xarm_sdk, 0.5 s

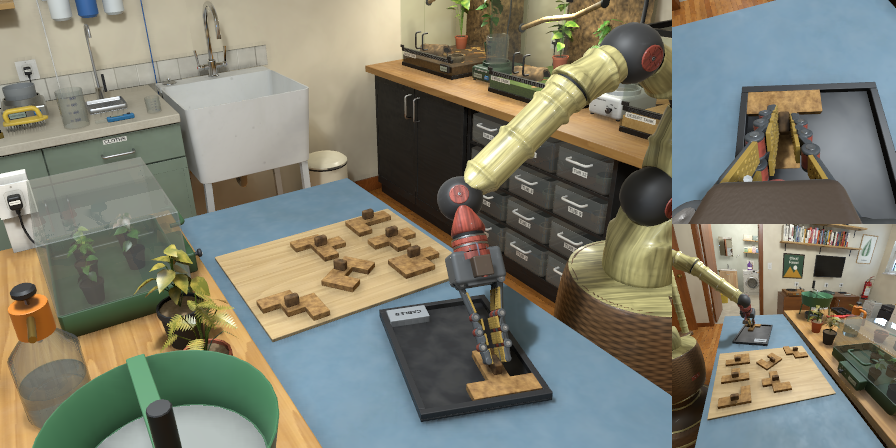R 409 385 837, -17 62 -77, 97 26 -1, 15. Base. Camera 560 1257 1524, 11 -89 -44, -99 -9 -6
arm.set_servo_cartesian([409.3, 385.5, 836.5, -179.3, -39.7, 104.8])
arm.set_gripper_position(95)
base.move(0.0, 0.0, 0.0)

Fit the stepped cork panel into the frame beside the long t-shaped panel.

arm.set_servo_cartesian([409.5, 385.1, 837.8, -179.3, -39.8, 104.9])
arm.set_gripper_position(174)
base.move(0.0, 0.1, 0.0)
